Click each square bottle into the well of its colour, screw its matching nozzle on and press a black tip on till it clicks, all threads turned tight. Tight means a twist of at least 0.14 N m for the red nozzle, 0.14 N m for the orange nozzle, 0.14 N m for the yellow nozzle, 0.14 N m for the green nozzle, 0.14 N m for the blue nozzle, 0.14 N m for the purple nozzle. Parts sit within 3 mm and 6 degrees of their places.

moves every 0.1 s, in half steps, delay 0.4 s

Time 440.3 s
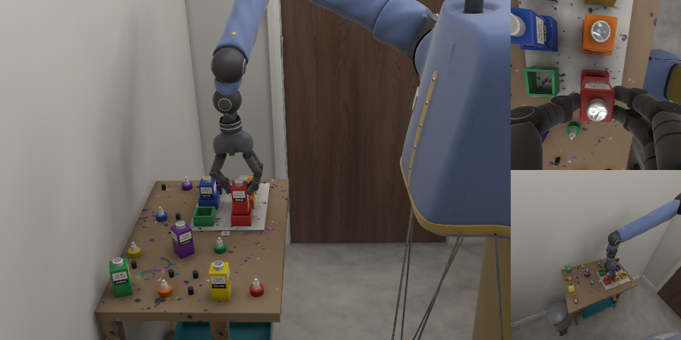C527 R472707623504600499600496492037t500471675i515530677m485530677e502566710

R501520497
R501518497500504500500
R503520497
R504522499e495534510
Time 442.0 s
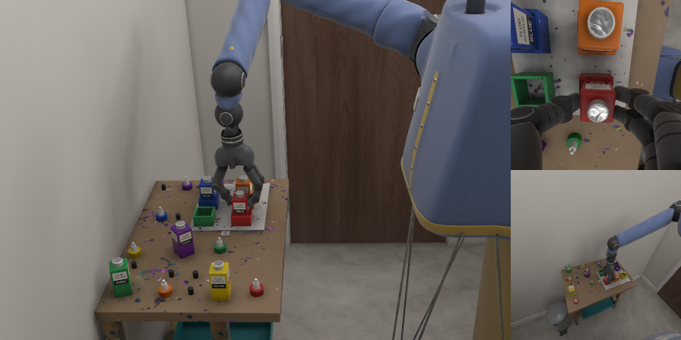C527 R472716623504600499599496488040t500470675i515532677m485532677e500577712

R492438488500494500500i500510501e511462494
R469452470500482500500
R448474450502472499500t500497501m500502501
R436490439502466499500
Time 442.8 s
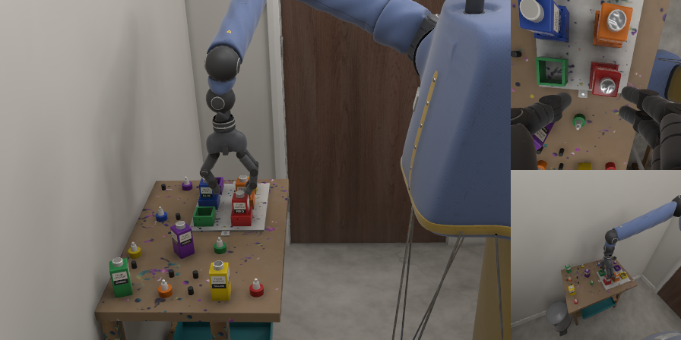C527 R466703617504600499600496499069t500454676i515545678m485545678e499568706

R438494438501464502500e470500426
R436496439499466503500e472500427
R439498442499468503500
R454508456501474502500
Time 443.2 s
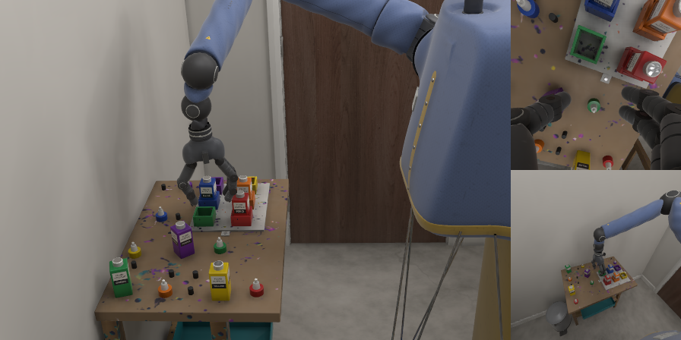C527 R450702603504600501596496527069t500453677i515545678m485545678e489566687

R471518469501484502500
R486520483499492503500
R496516493
hold
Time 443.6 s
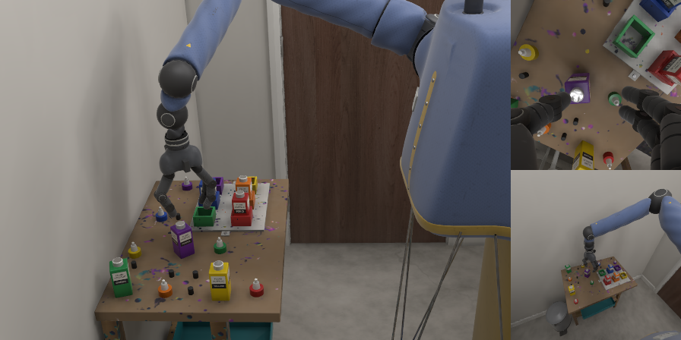C527 R437702591503600501586496550069t500453677i515545678m485545678e484566672

hold
hold
hold
R501522497t500508500i500492501m500491500
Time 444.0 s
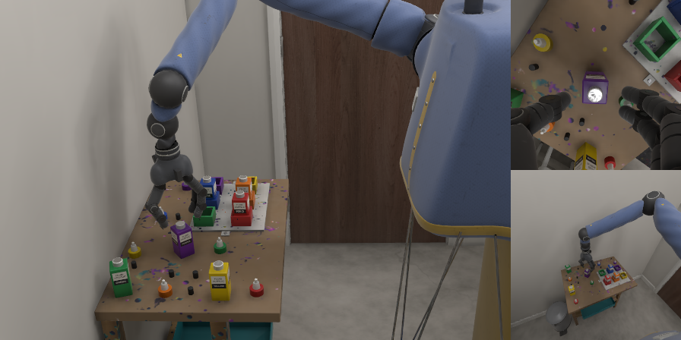C527 R434706589503600501583497555069t500453677i515545678m485545678e482568669

R502546499t500512500i500488501m500488500
R502552499t500512500i500488500m500488500
R501536497t500512500i500487500m500487500
R503522497t500501500i500498500m500498500
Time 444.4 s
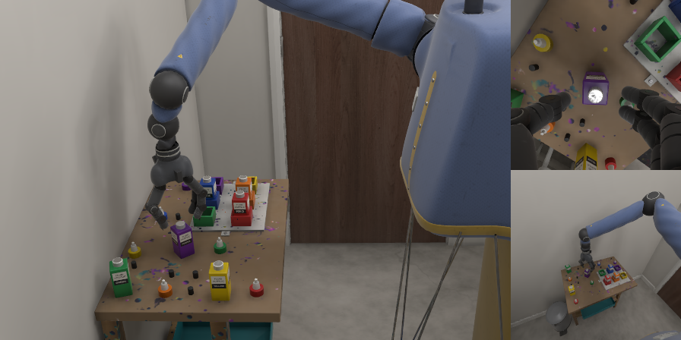C527 R434708588502600501583497555067t500454677i515544678m485544678e482569669

R504512499t500509497i500492498m500492498
Rt500521493i500484495m500484495
Rt500534486i500474491m500474491
Rt500534486i500474491m500474491
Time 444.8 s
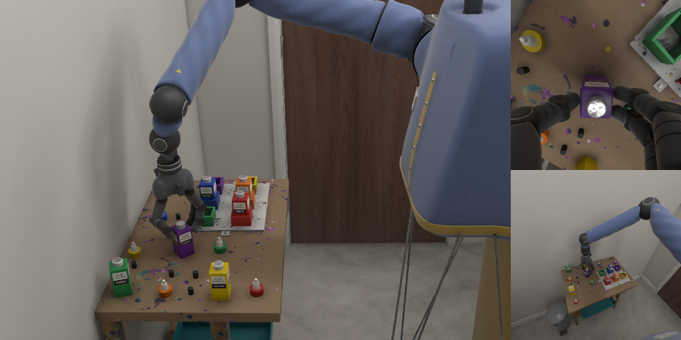C527 R434717588503600501583497555041t500467677i515531679m485531679e480575668

Rt500534486i500473491m500473491
hold
Rm500473490
hold
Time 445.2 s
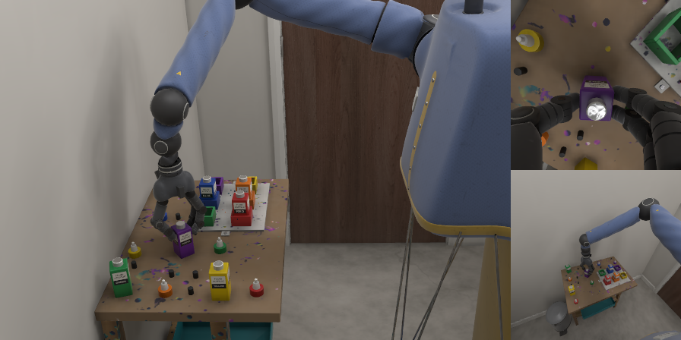C527 R434718589502600501583497555036t500471675i515529677m485529678e480576669

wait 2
R503484501
R503470510500502500500
R506456525500506500500e515476527
R510452543500512500500e522470541
R515448565500516500500
R516448581500518500500
R518450589502520499500
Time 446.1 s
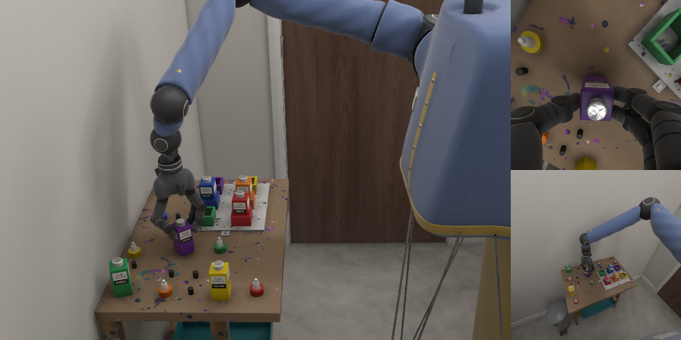C527 R434714590502600501584497554036t500471675i515529677m485529678e482572672

R518450589502520499500
R518450587501520497500e545478574
R516450587501520497500e549476572
R518450587502520499500e550480570
